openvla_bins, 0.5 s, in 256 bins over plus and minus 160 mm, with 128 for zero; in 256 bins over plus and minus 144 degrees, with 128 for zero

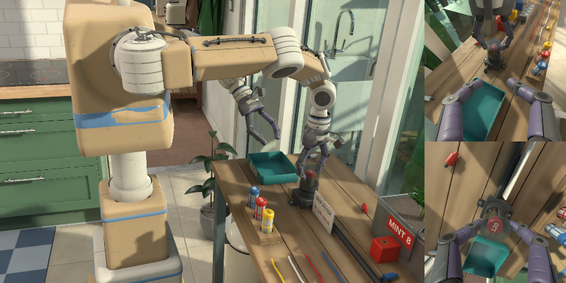R 283 89 1140, -2 90 44, -82 23 -52, 43, tips 0 -30 146, 0 30 146. L 177 -11 1217, 49 84 -21, -74 28 -62, 43, tips 0 30 146, 0 -30 147. Base. Camera 671, 2 -90 -44

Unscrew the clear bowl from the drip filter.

128 127 128 129 77 103 57 128 128 128 128 128 128 128 128 128 128 128 128 89 128 128 128 128 128 128 128 128 128
